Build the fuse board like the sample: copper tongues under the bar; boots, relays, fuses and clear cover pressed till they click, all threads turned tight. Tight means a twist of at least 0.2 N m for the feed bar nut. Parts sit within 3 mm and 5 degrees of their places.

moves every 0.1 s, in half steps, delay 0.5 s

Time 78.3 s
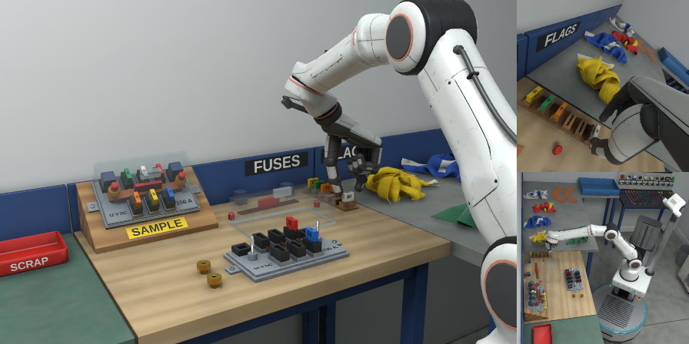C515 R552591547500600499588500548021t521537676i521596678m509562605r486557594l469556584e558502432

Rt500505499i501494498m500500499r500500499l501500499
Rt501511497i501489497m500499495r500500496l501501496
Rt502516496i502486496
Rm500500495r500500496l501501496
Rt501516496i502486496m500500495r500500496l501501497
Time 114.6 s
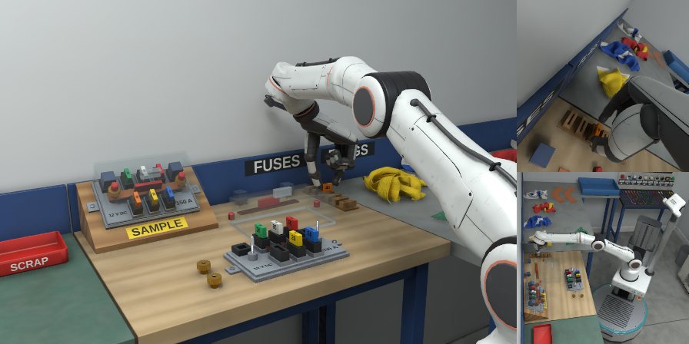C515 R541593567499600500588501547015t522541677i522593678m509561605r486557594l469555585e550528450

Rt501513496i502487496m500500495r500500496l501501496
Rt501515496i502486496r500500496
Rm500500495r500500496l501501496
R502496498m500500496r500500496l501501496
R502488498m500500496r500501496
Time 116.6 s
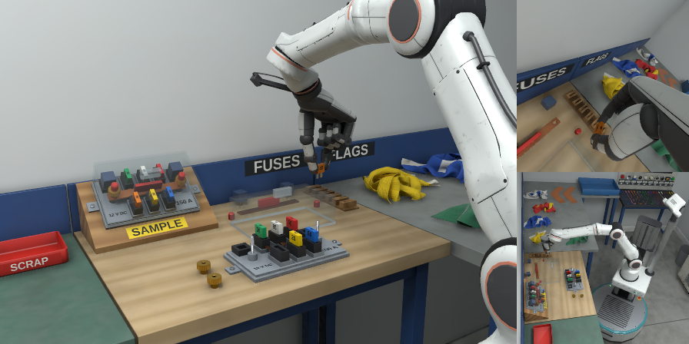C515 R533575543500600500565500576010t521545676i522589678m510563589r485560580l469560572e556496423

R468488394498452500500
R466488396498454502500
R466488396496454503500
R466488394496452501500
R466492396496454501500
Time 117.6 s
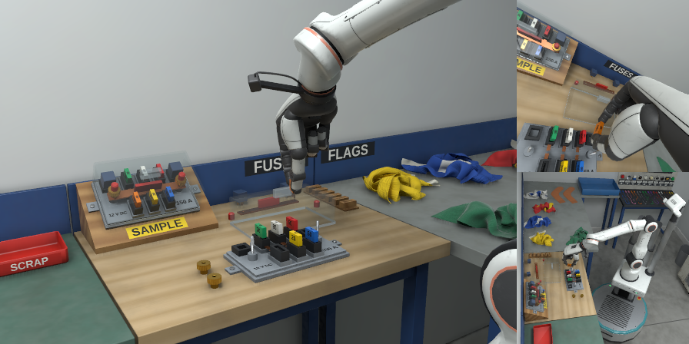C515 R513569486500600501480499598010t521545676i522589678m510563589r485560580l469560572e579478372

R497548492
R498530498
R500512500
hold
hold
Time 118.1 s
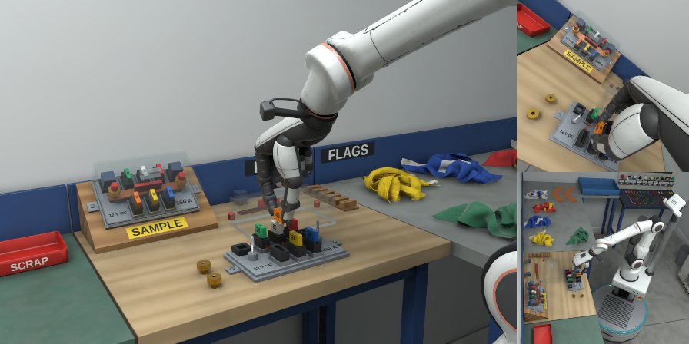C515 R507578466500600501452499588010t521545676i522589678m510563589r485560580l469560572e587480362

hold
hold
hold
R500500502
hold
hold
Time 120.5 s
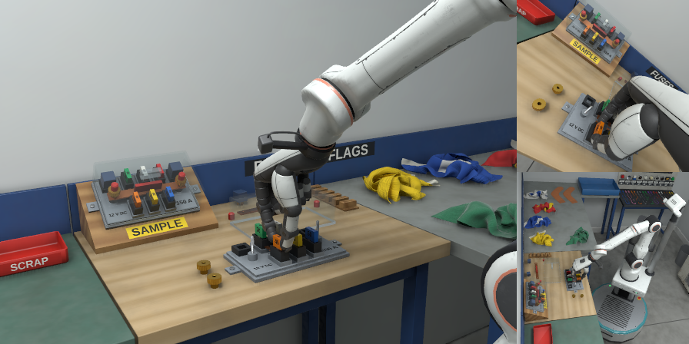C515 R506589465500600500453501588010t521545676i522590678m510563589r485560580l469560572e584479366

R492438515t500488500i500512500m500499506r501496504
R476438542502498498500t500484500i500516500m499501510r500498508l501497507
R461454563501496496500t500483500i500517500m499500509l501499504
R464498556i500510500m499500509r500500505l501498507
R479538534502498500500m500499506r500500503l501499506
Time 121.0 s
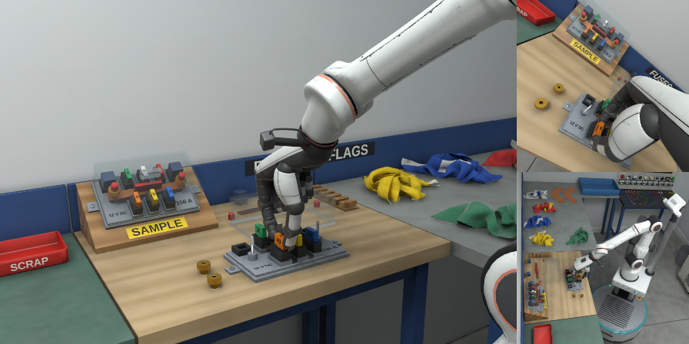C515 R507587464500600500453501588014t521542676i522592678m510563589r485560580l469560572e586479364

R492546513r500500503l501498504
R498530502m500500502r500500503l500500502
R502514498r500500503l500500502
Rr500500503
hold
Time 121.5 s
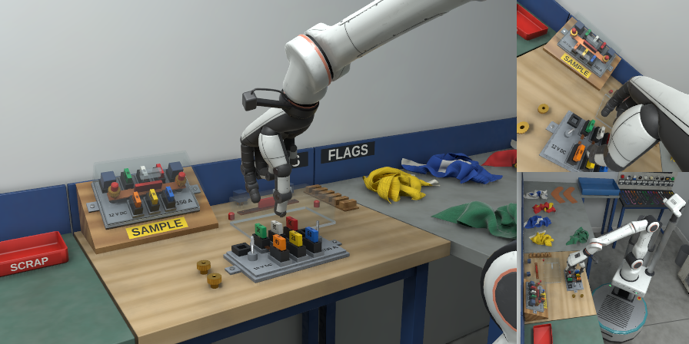C515 R501575475503600500451502587045t521521676i521613678m509562601r486557588l469557579e580478371

hold
R500504498
R500508498502502500500
R500512500
R500516500
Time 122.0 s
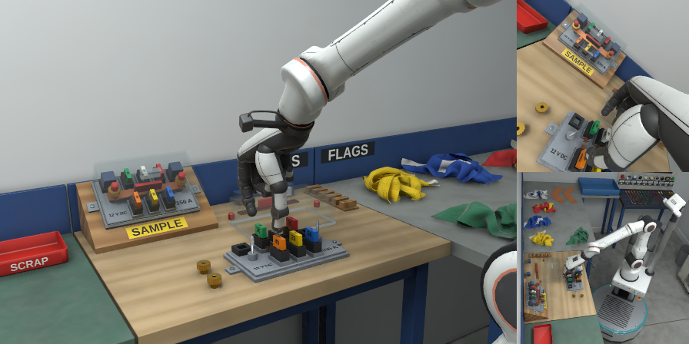C515 R500582477502600501451500587047t521519676i521613678m509562605r486557593l469556585e577478374

R500520500
R502528498
R504532499500500500500
R504532499t501501501
hold
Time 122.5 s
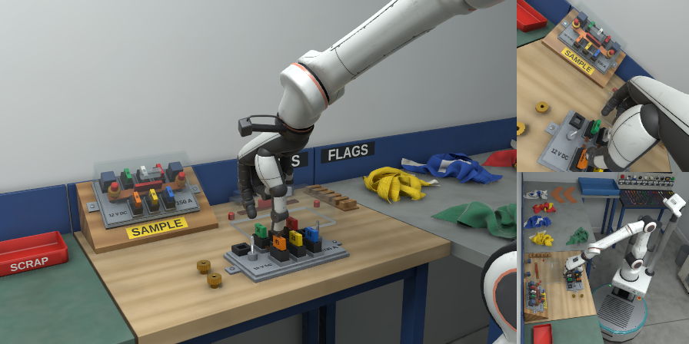C515 R499584477502600502451500587047t521519676i521613678m509562605r486557594l469556585e577478375

R506524499t502503501
R506508499t503503501
R510492502t503503501
R526480514t503502501
R540476522t501501500
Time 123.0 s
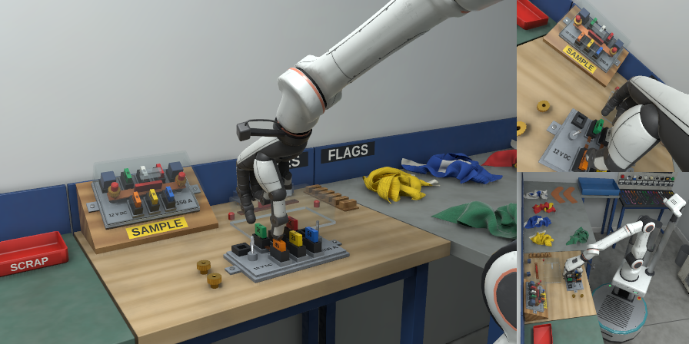C515 R499586477503600500451502587049t520517676i521613678m509562605r486557594l469556585e575478377

R538484521t500499499
R526494514502500500500t499499499
R513502506
R505506503t499499500
R500512500
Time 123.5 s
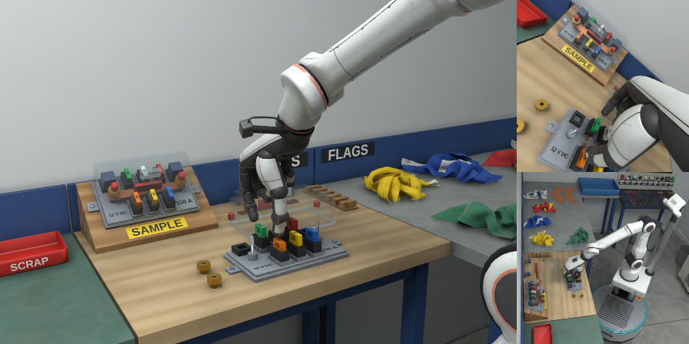C515 R501584478503600500451501587045t522521677i521613678m509562605r486557594l469556585e577479375

R500516498
R500520498
R502528500
R502532500
R502536498
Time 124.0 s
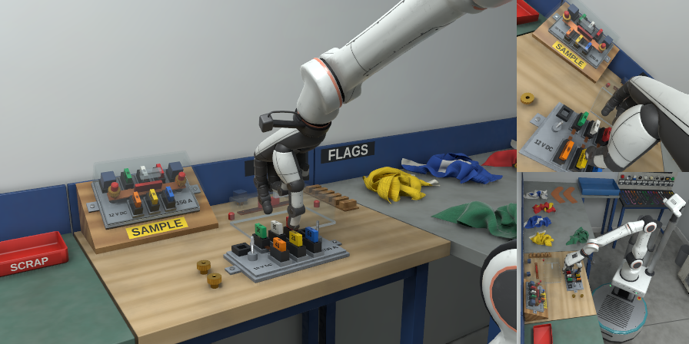C515 R507584481503600502451500587046t522520676i521613678m509562605r486557594l469556585e577478374

R504528497t501502501
R504524497
R506508497t502503501
R508492501
R524480513t503501501
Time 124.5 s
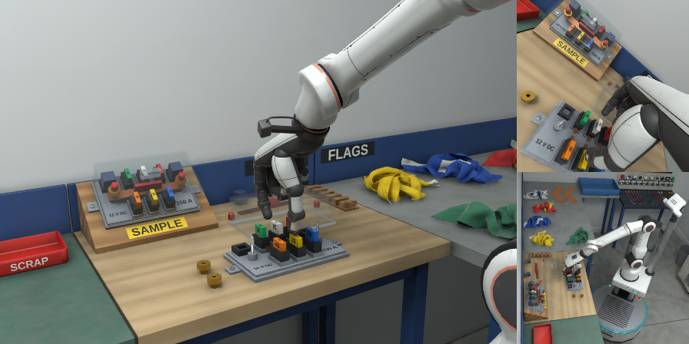C515 R507586481503600500451501587048t521518676i521613678m509562605r486557594l469556585e576478376

R540476522t501500500
R539484520t500499500
R526496514
R511502506
R502506502
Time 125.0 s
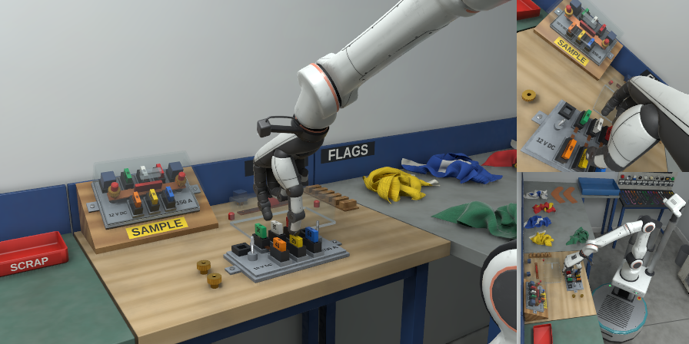C515 R508586481504600500451502587046t521520677i521613678m509562605r486557594l469556585e577479376

R500512500
R500516500
R500520498
R502528498t499500500
R502532498
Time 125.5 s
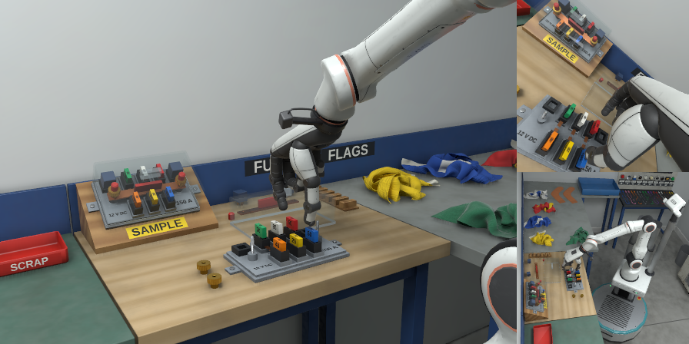C515 R515583486502600501451500587046t522520677i521613678m509562605r486557594l469556585e578478374

R502530498
R502530498
hold
hold
Rt500502500
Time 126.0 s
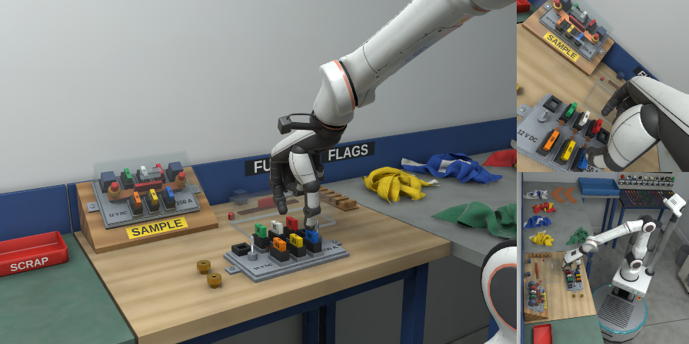C515 R515586486503600501451501587047t522519677i521613678m509562605r486557594l469556585e577478375

hold
hold
R503508495t500503501
R502490500
R492476515513500508500
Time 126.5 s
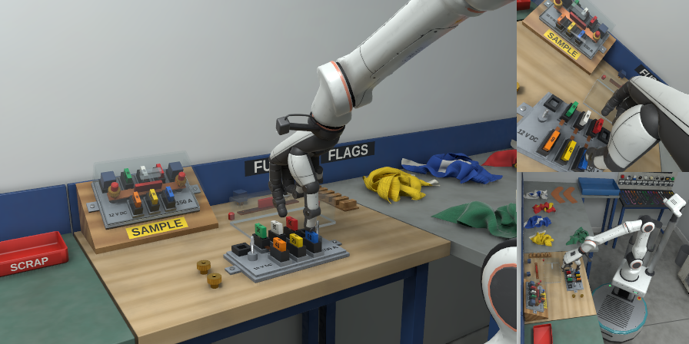C515 R515586486504600499452503587048t521518676i521613678m509562605r486557594l469556585e576478377

R480468531520500511500t501500500
R472474545522498513500t500499500
R471486549522498513500
R478492540518500509500t500499500
R487496522511500506500
R493500509507500505500
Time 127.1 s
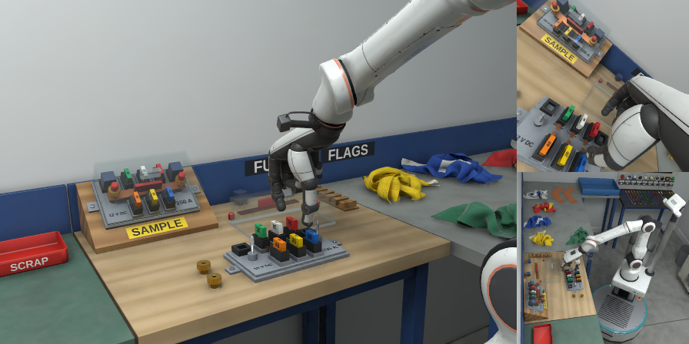C515 R514583489501600504452497587045t521521677i521613678m509562605r486557594l469556585e577479375

R498506502
R500512498
R500518498
R500522498
R500526498
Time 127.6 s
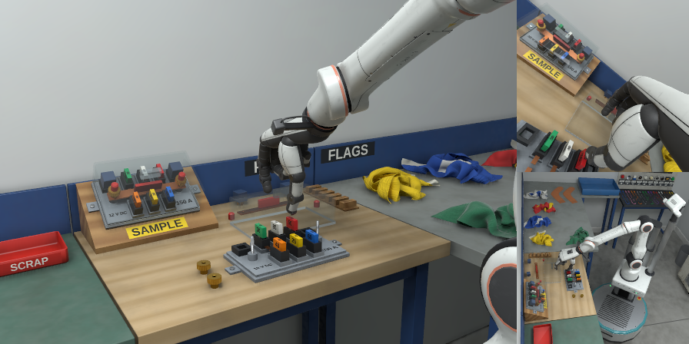C515 R508580499493598519452480585046t521520677i521613678m509562605r486557594l469556585e575478378

R500532500
R500536500t500498500
Rt500497500
R500524498
R500508498t500495501
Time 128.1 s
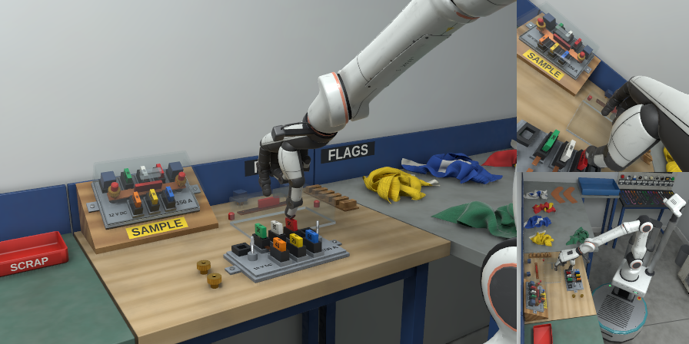C515 R507582499492598519452480585045t522521676i521613678m509562605r486557594l469556585e575478380

R495490497
R478480487t500494501
R462476477t500498500
R464484477t500501500
R475492484t500502500
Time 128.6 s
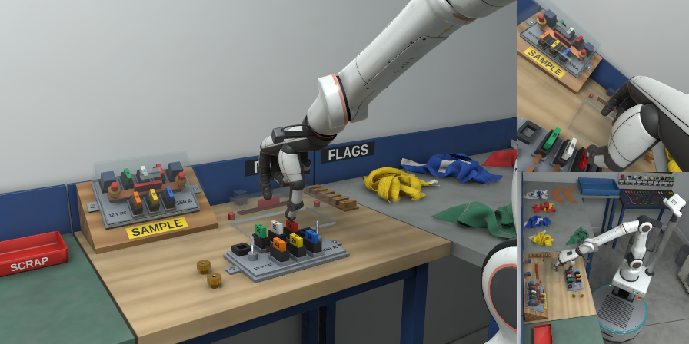C515 R508584499493598518452481586044t522522676i521613678m509562605r486557594l469556585e574479381

R487500492
R495506497
R500514498
R500518500
R500520500
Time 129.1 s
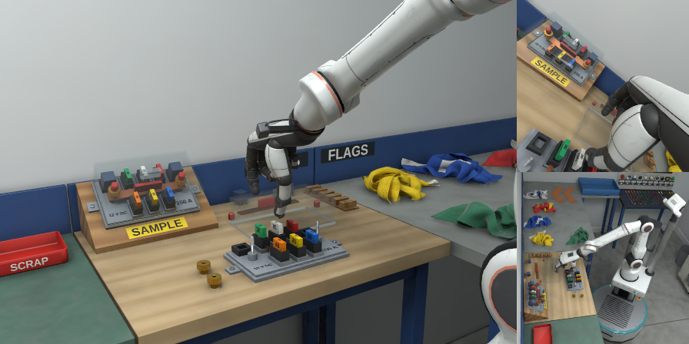C515 R501580495493598520452479585048t521518677i521613678m509562605r486557594l469556585e575479378

R502524500
R504530499
R504534501
hold
R511524508t505497501
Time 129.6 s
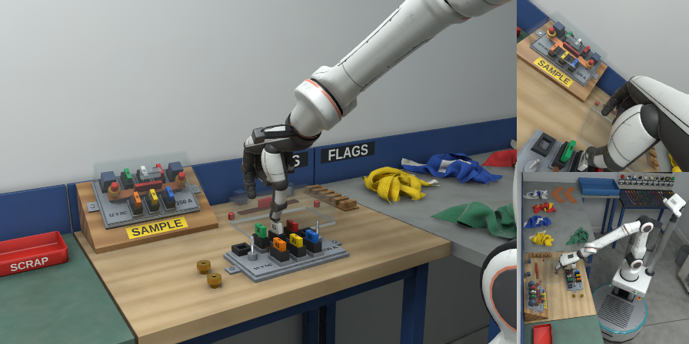C515 R499582495492598520452479585047t521519677i521613678m509562605r486557594l469556585e574479379

R514506514t508495502
R514488512t509494502
R496478503t507493502
R471474484t503497500
R464480479t498501499
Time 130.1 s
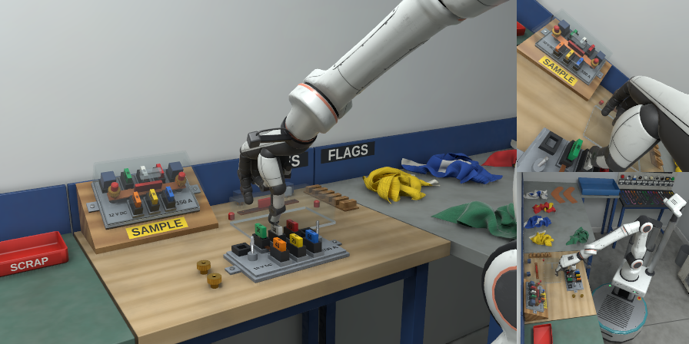C515 R498584493494598517451482585043t515523675i521613678m509562605r486557594l469556585e573479381

R475492484
R489500492
R495506497t499501500
R500512498t499501500
R500518498
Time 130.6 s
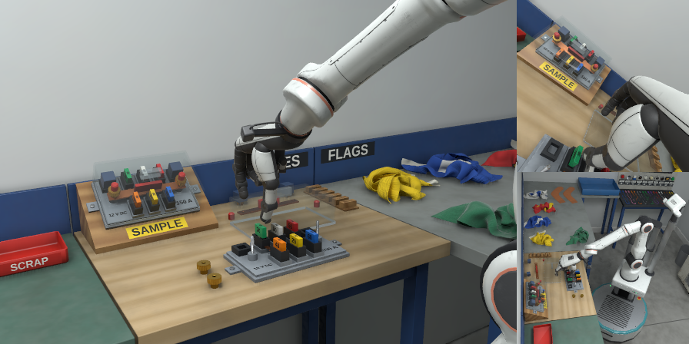C515 R494580492493598519452480585049t525517677i521613678m509562605r486557594l469556585e574479379

R500520500
R502524500
R504530501t499499501
R505534503t500498501
R509534509t503496502
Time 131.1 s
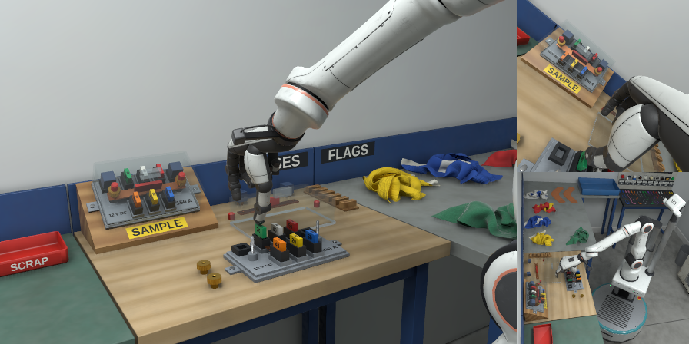C515 R492582490493598520452479585047t522519676i521613678m509562605r486557594l469556585e574479379

R511534508t506496502
Rt508496502
Rt510496503
Rt511496503
Rt512496503
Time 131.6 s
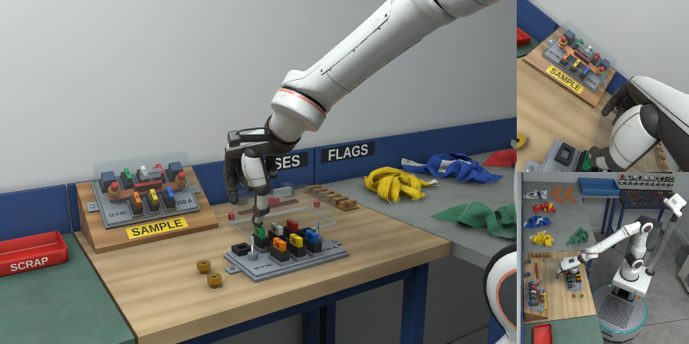C515 R490583489492598518453480586045t516521675i521613678m509562605r486557594l469556585e572478381

R519532507t514497503
R521518507
R521498507t511491502
R517480507t509486502
R514468512t500492500
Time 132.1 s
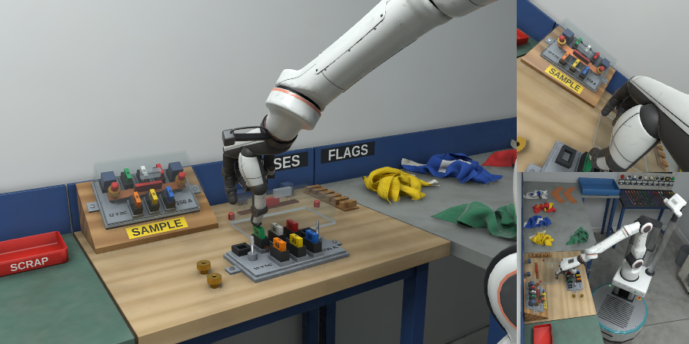C515 R489583489493598517455481587045t516521676i521613678m509562605r486557594l469556585e571479382

R508448513507498503500t494501498
R506438513504492501500t492504498
R504452516502488500500
R505474519502484498500
R503488522504482497500
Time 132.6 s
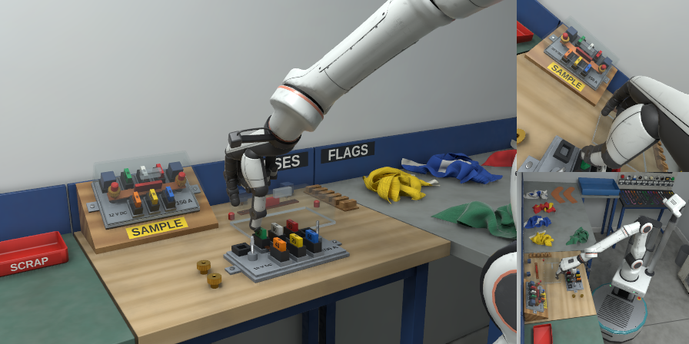C515 R491582490494598518451482585051t530515678i521613678m509562605r486557594l469556585e573479380

R506488523504482499500
R506486523502482498500
R504486524502482498500
R504490526504480497500
R506500529506476497500
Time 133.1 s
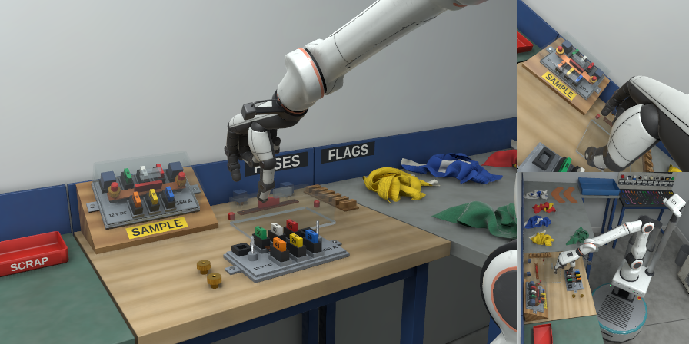C515 R493571494493598520443480579047t522519676i521613678m509562605r486557594l469556585e575478378

R507506535506472497500
R508506537506472497500
R507504535506472497500
R509508543505464495500
R513514561509454493500
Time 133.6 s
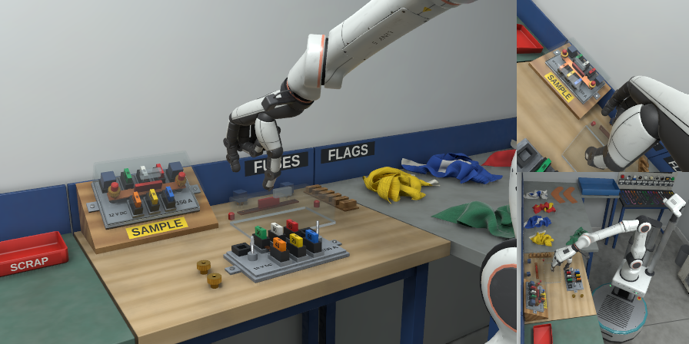C515 R494568501491597521429479567047t522519676i521613678m509562605r486557594l469556585e573479382

R515520575511446490500
R516520579511442490500
R516522579511440490500
R515522575511444490500
R514520567511450490500
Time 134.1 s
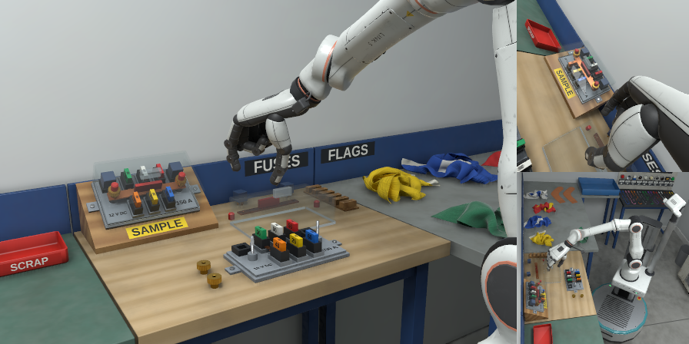C515 R496570515489596524409480536047t522519676i522613678m509562605r486557594l469556585e568483400

R513520559511456490500
R510526553509462493500
R507530547509466493500
R508534541509470493500
R507546533507476495500
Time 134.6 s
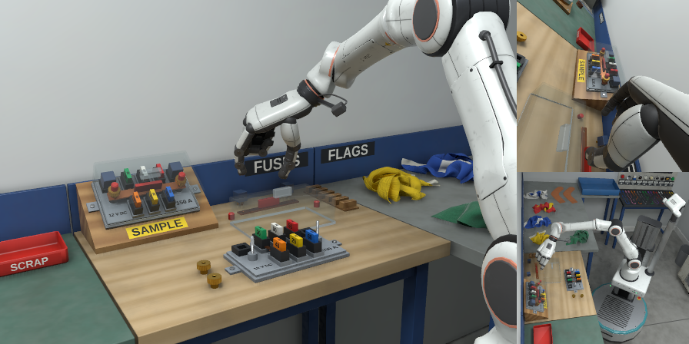C515 R500576536484595526402489481047t522519676i522613678m509562605r486557594l469556585e565500431

R505554521503484495500
R503544510502492498500
R500526502
hold
R500500498
